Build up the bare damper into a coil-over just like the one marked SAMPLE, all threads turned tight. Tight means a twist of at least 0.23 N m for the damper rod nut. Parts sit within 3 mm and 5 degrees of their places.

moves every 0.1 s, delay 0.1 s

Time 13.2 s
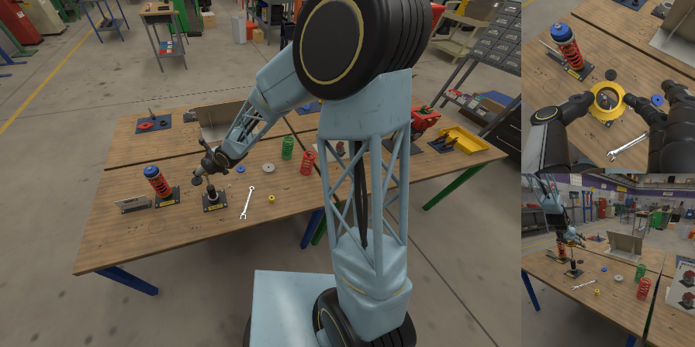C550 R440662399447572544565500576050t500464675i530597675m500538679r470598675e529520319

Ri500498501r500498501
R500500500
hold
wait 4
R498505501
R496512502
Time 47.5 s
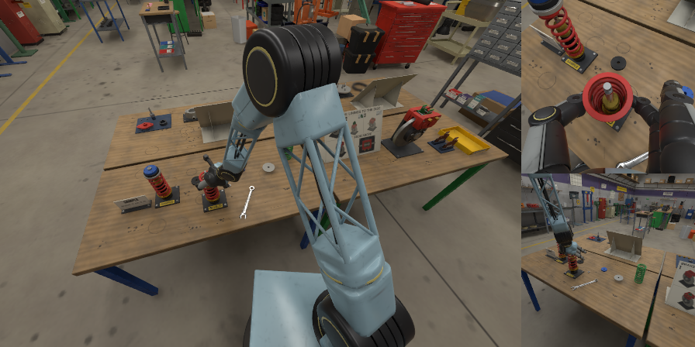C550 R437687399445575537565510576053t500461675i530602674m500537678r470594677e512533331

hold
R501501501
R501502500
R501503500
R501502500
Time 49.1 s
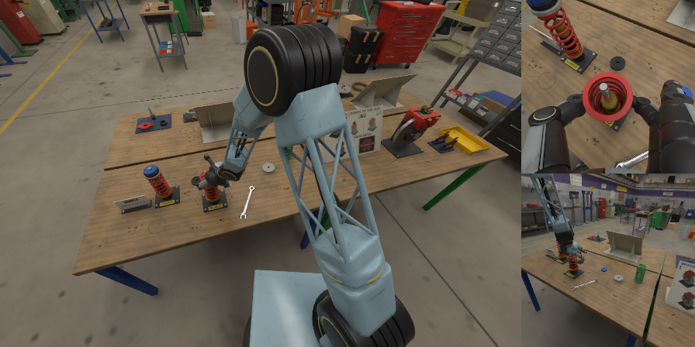C550 R437687400445575537565510576053t500461675i530602674m500537678r470594677e512534331

hold
R500502500
hold
R500501500
R500498500
R500496500
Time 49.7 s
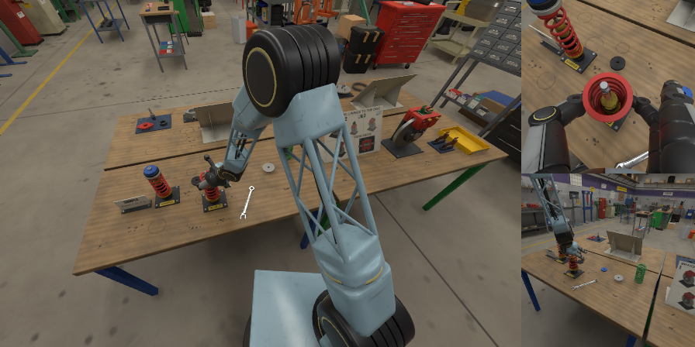C550 R438687399445575537565510576053t500461675i530602674m500537678r470594677e512534331

R498495500
R496496500
R496498500
R499500500
R501502499
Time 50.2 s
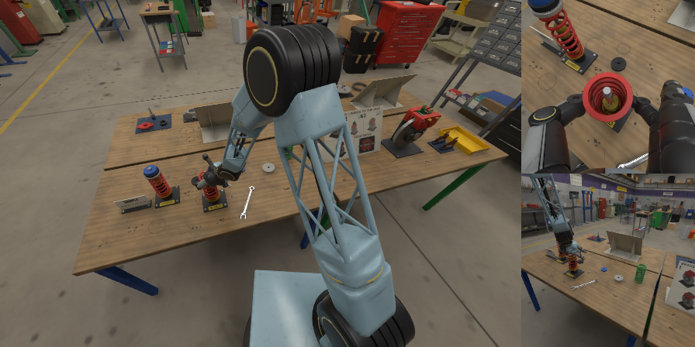C550 R436686399445575537565510576053t500461675i530602674m500537678r470594677e512534331

R501503499
hold
R500502500
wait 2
R500489500
R500475500
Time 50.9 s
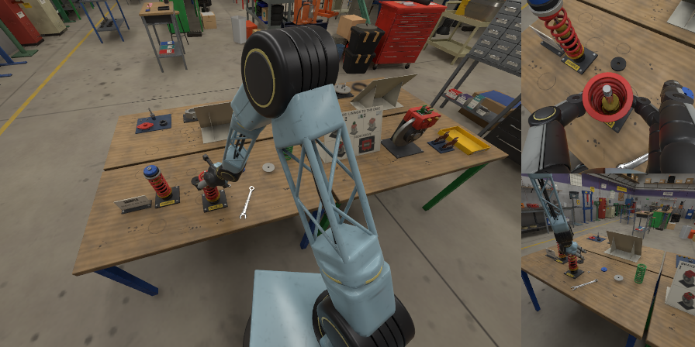C550 R436687400445575537564510576053t500461675i530602674m500537678r470594677e511534332

R500461500
R502456499e530479485
R501454500e533480485
R500456499e536484488
R501462500e535489494
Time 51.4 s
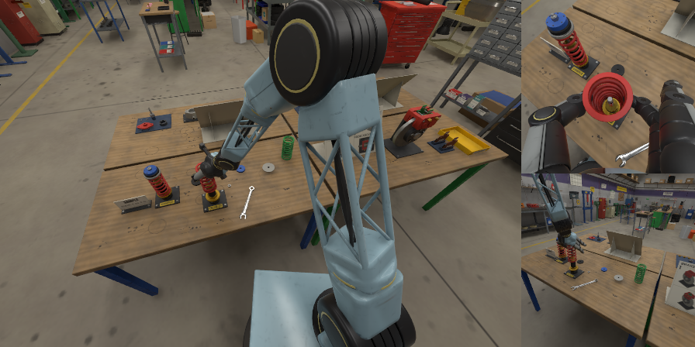C550 R436669399445575537565510576053t500461675i530601674m500537678r470594677e524525325

R501469500e532493499
R500473500
R500474500
R501473500m500449475
R501473500
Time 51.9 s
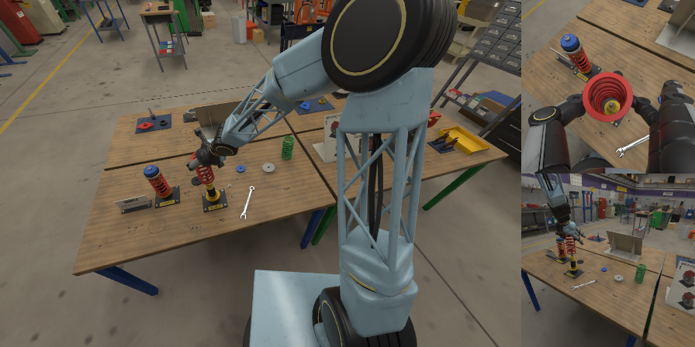C550 R437653399446575537565509575053t500461675i530602674m500537678r470594677e540520322

R500474499
R500476499
R500480499
R500485500
R500489499
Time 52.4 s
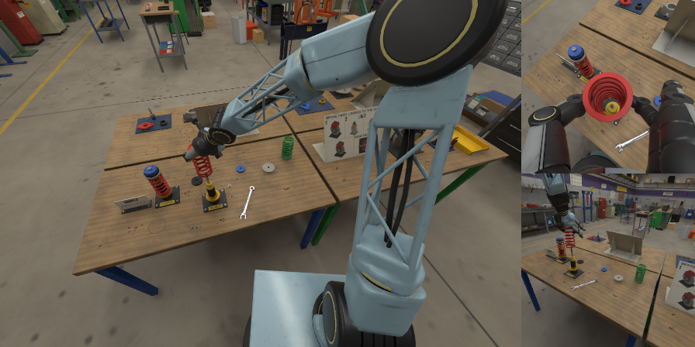C550 R437640399446575537565509575053t500461675i530602674m500537678r470594677e553520323

R500492499
R501494500
hold
hold
hold
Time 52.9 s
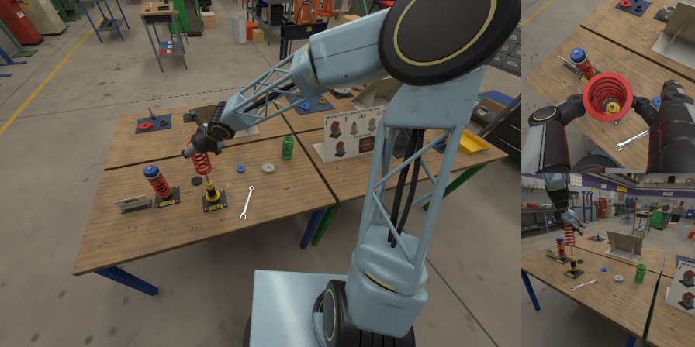C550 R437637399445575537565510576053t500461675i530602674m500537678r470594677e556520323

hold
hold
R501506500501500502500
R501514501501500503500
R500522500
R501526500
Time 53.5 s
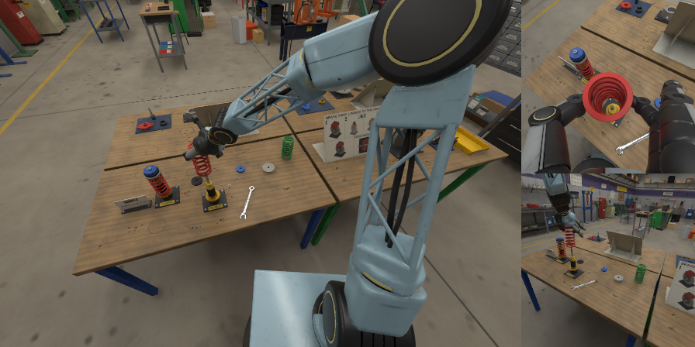C550 R437641400443573538564511576053t500461675i530602674m500537678r470594677e553520323

R501527499
R501527499
R501528499e473505503
R501534499e473510509
R502542500e469515514
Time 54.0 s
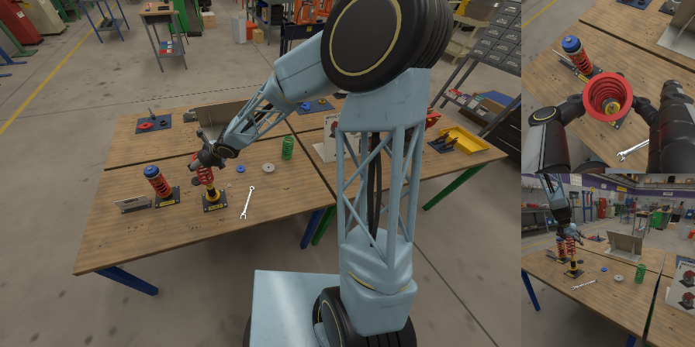C550 R437657400443573537564511576053t500461675i530602674m500537678r470594677e539521324

R501544499e467517515
R501539499e470516513
R502529499
R502521499
R501514499
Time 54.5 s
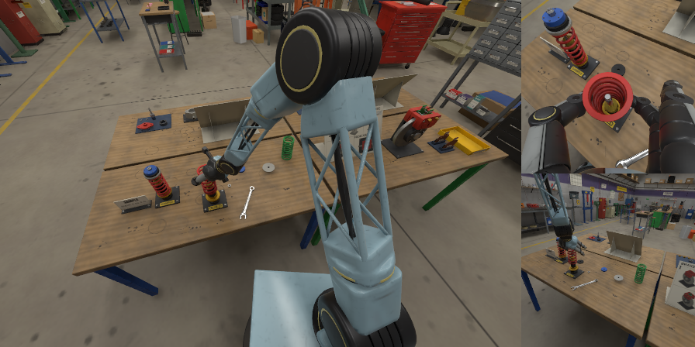C550 R437678400443573537564511576053t500461675i530601674m500537678r470594677e525529332

R500510499
R500506499t500530491m500449474
R501504499
R501501499
hold
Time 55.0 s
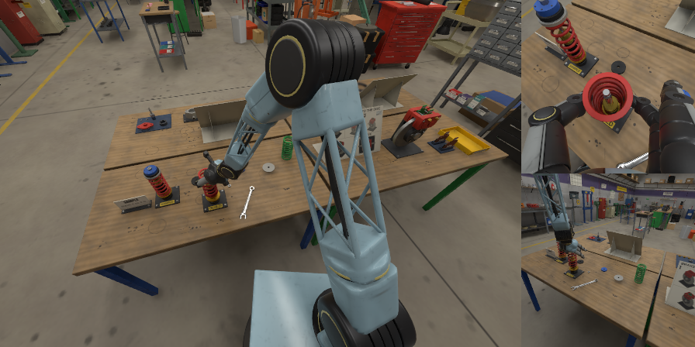C550 R437683400443573538564511576053t500461675i530602674m500537678r470594677e521533334

hold
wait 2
R501501500
R501504500
R501507499
R500507499
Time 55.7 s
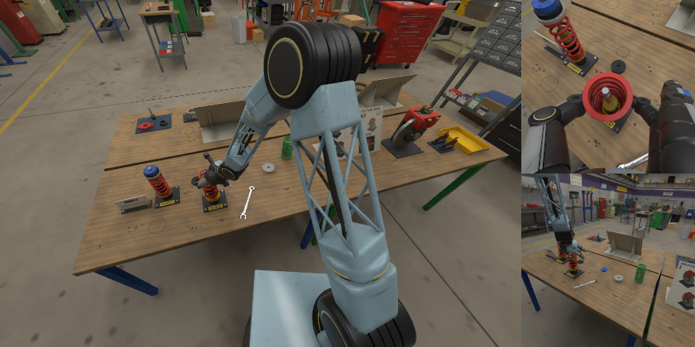C550 R437684400443573538564511576053t500461675i530602674m500537678r470594677e520533335

R501507499
R501507500
hold
hold
R501502500500500500500
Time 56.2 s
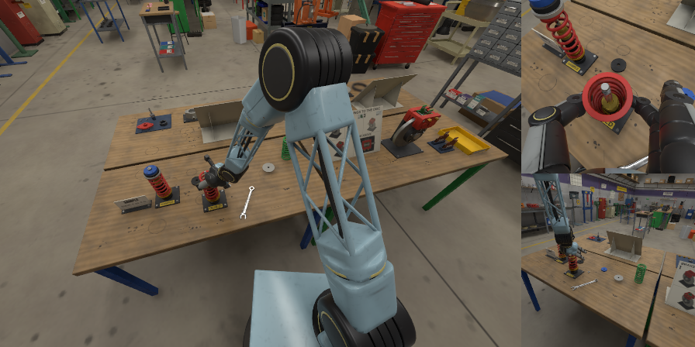C550 R437687400443573538564511576053t500461675i530602674m500537678r470594677e518535337

hold
hold
R501498500
R501496500
R499495499
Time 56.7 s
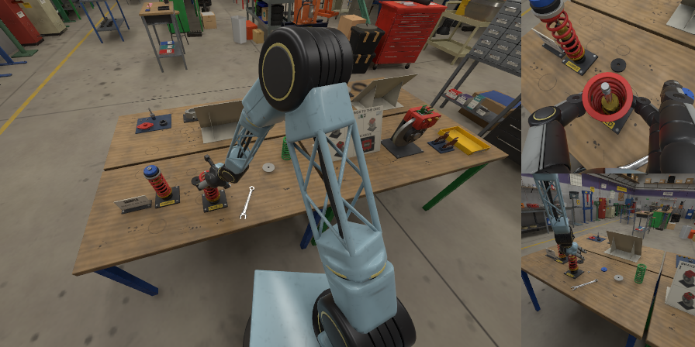C550 R437687399443573538564510576053t500461675i530602674m500537678r470594677e518535336

R498496498
hold
R500501500
R501502500
R501503499
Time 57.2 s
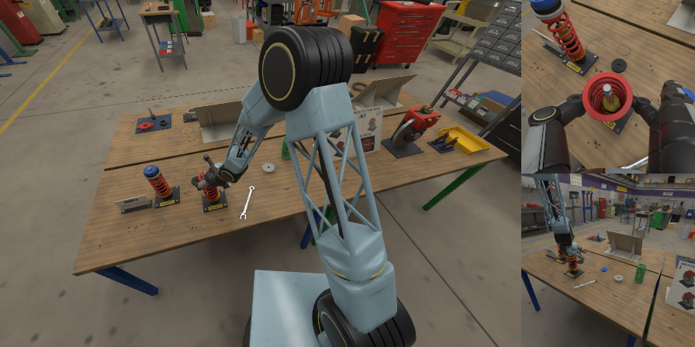C550 R436687399443573538564511576053t500461675i530602674m500537678r470594677e518535336

R501502499
hold
hold
R501498499
R501496500
R502496501
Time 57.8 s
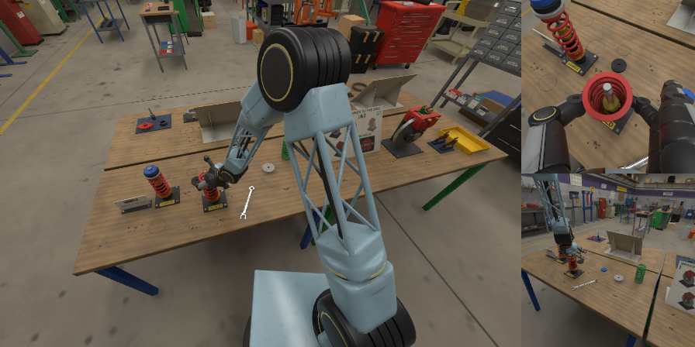C550 R436687399443573538564510576053t500461675i530602674m500537678r470594677e518535336

R503496503
R503498502
R502500501
R501502499
R501503499
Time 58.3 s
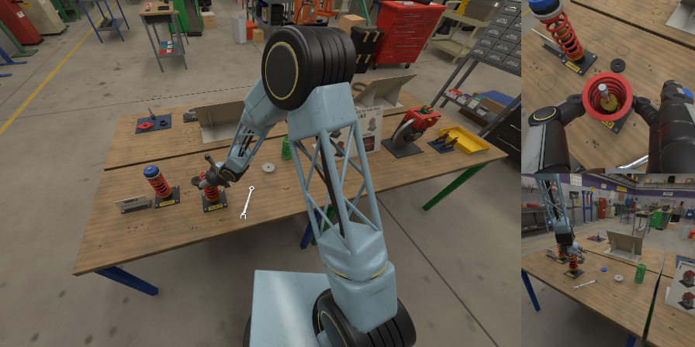C550 R437687400443573538564511576053t500461675i530602674m500537678r470594677e519535337

hold
hold
hold
R500498500
R499496500
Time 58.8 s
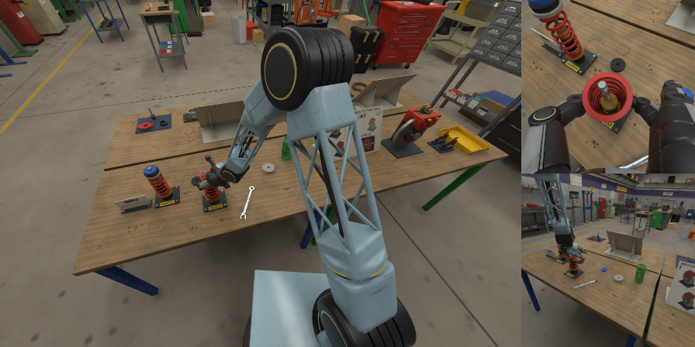C550 R437687400443573538564511576053t500461675i530602674m500537678r470594677e519535337

R499495499
R500496497
R501498497e496499496
R500501499
R500502500
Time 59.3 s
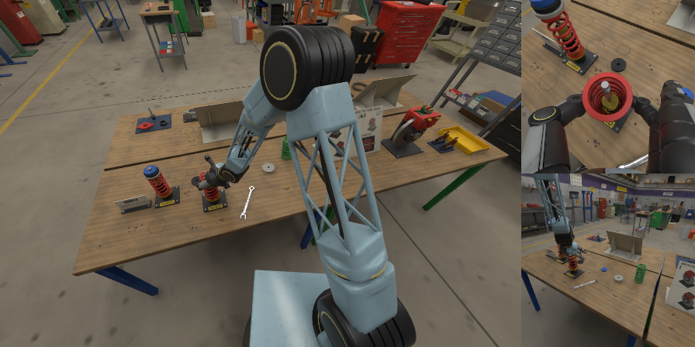C550 R437687399443573538564511576053t500461675i530602674m500537678r470594677e519535336

R501502500
R502502499
hold
hold
R501498500
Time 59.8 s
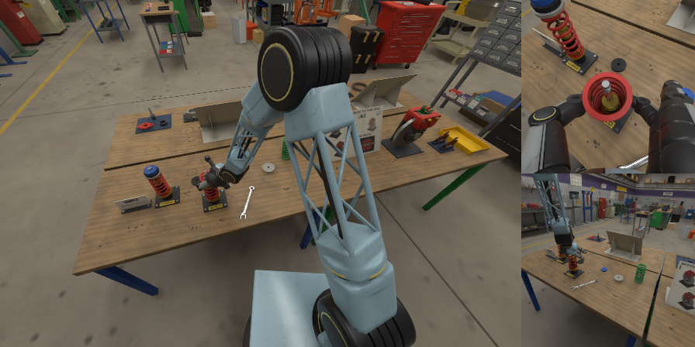C550 R437687399443573538564510576053t500461675i530602674m500537678r470594677e518535336

R500496500
R499495502
R497496503
R498498502
R500501501
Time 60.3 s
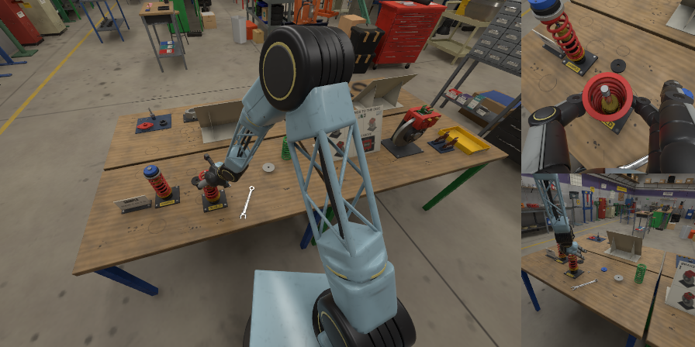C550 R436686400443573538564511576053t500461675i530602674m500537678r470594677e518535336

R501502500
R501503500
hold
hold
R501498499
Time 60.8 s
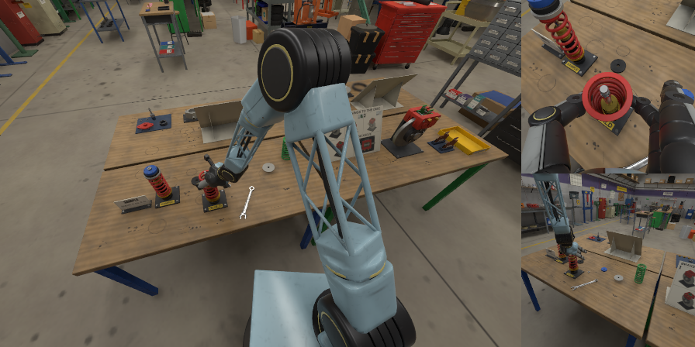C550 R436687400443573538564510576053t500461675i530601674m500537678r470594677e518535337

R501496499
R501495497
R501496496
R501499497
R501501499
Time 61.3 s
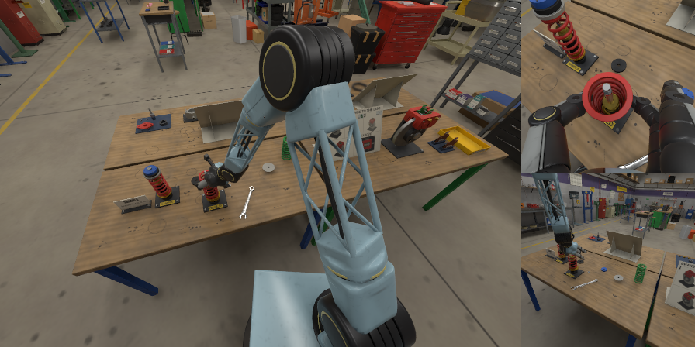C550 R437686399443573538564511576053t500461675i530601674m500537678r470594677e518534336

R501502500
R500502499
R500502499
hold
hold
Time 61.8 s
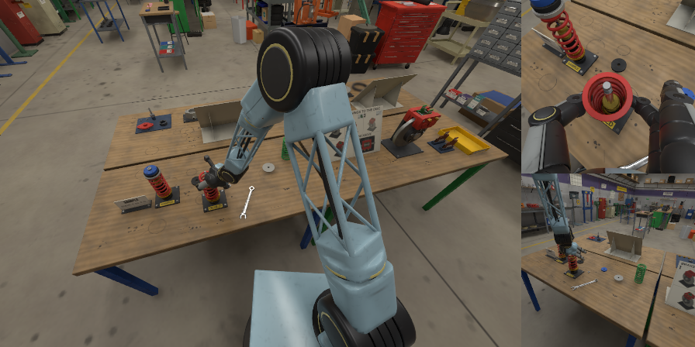C550 R437687399443573538564510576053t500461675i530601674m500537678r470594677e517535336

R501498500
R501496500
R501495502
R501496504
R501499503
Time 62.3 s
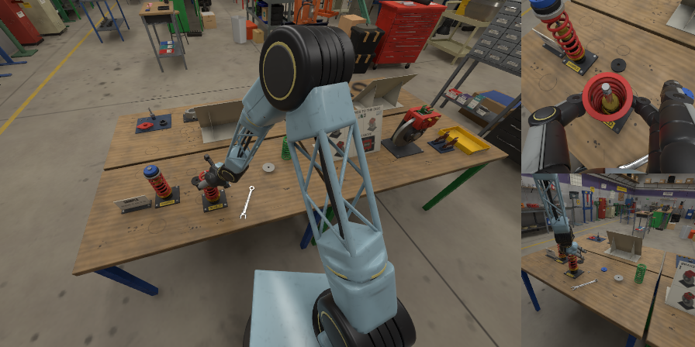C550 R437686400443573538564510576053t500461675i530602674m500537678r470594677e518535336

R500501501
R500502499
R501502499
hold
R501499500
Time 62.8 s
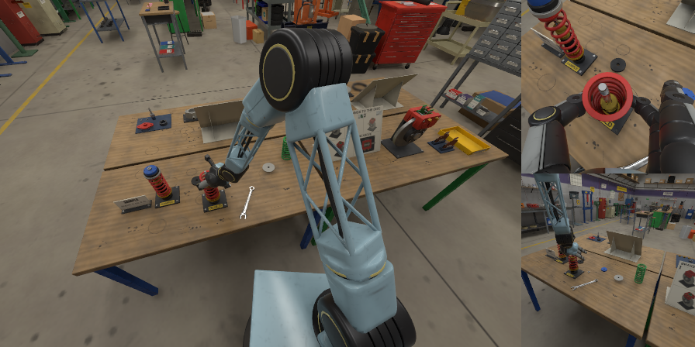C550 R437688400443573538564511576053t500461675i530602674m500537678r470594677e518536337

hold
hold
R500503499
R500507498
hold
R501501499
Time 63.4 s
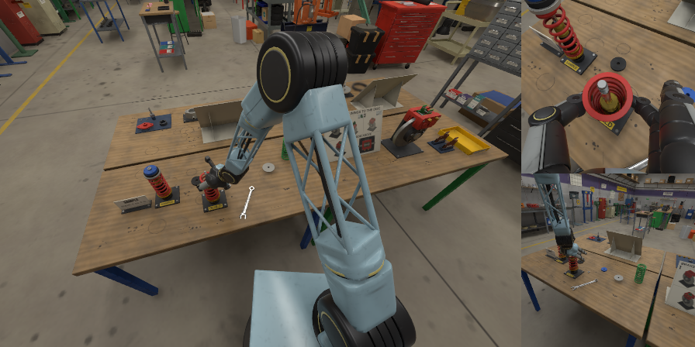C550 R437690400443573538564511576053t500461675i530601674m500537678r470594677e517537338

hold
hold
Rt500523495i500505497m500459483
Rt500508499i500502499m500485496
Rt500500499i500501500m500501500
R503499498t500500499i500499500
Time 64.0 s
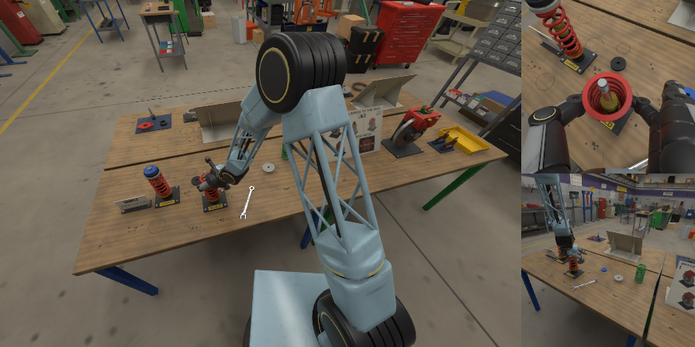C550 R437690400443573538564510576054t500460675i530603674m500537678r470594677e517537338

R513497492t500500499m500501500
R525495486500501500500t500499500i500498502m500501500e508488488
R539493485500505499500t500498500i500501500m500503500r500506497e507483482
R549494489500509498500t500493501i500509495m500507500r500514493e508482481
R554499499500511497500t500490501i500514491m500509500r500517491e509487487
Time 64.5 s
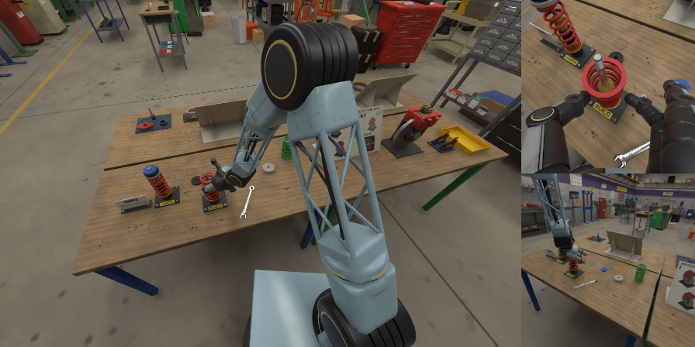C550 R447688395445573540566510574059t500458675i530601674m500540678r470595676e519532334

R554504509500511497500t500488501i500517487m500511500r500516490e510494495
R552508519499511497500t500488500m500511500r500514490e510500504
R549511525499511497500t500489500i500509493m500510500r500512491e508504509
R546513529500510498500t500493500i500509493r500509493e506508513
R544515532500511498500i500509492e505511515
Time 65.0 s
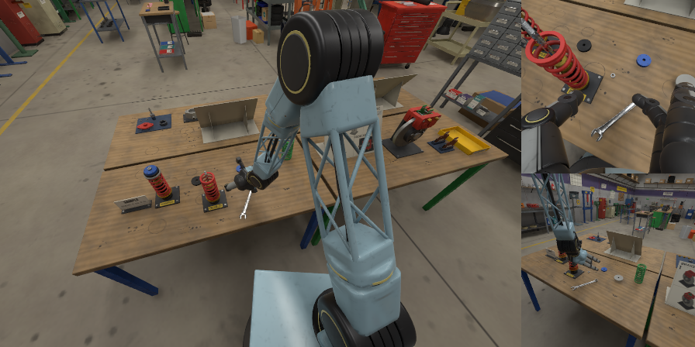C550 R474691401457576549580507559089t500443676i530616664m500555678r470620661e525530333

R541515535500511497500i500505495r500502498e503513517
R539516537500511497500e502515519
R536518538499511497500i500501499e500517520
R535520539499511497500e498520521
R533520541500511497500e496522521
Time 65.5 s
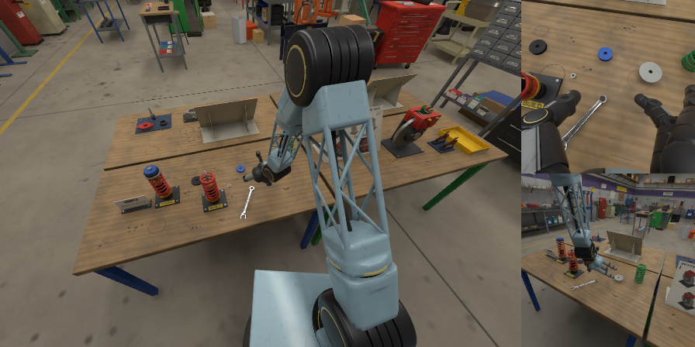C550 R496699420470578555590505543095t500440676i530624657m500558678r470624657e528537343

R530521541500511497500e494524522
R526522541499511498500e492526522
R522522538499510498500
R516519530500508498500
R509515521500505498500
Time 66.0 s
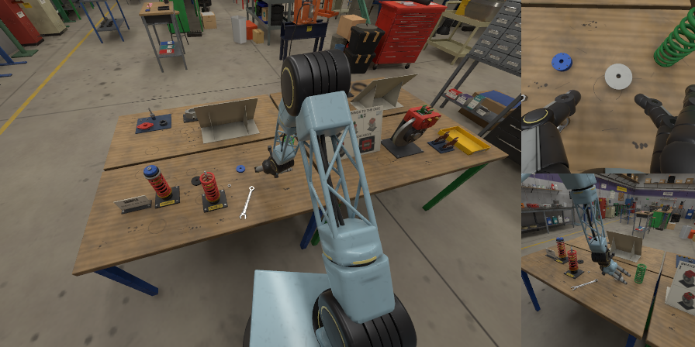C550 R512711442484580558597502525095t500440676i530625657m500558678r470624657e527550355

R504511513500503499500
R501508509
R500506506
R500504504
hold
